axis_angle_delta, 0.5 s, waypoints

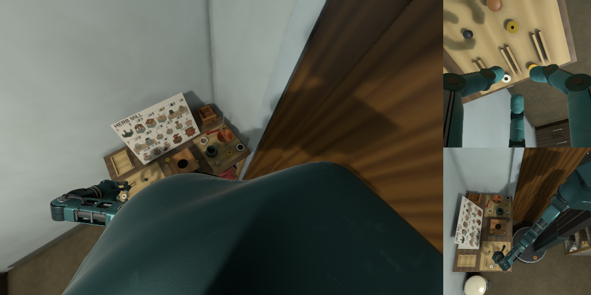R 436 302 961, 1 -1 -100, -59 80 -1, 38, tips 0 -28 152, 23 13 152, -24 14 152. Base. Camera 83 -34 1702, 38 -25 -89, -55 -84 0

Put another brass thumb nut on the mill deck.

position: -0.8 2.2 -1.6; rotation: 0.05 0.12 -0.99 4.7; gripper: 3.8; thumb: 0.0 0.0 0.0; index: 0.0 0.0 0.0; middle: 0.0 0.0 0.0
base: 0.0 0.0 0.0
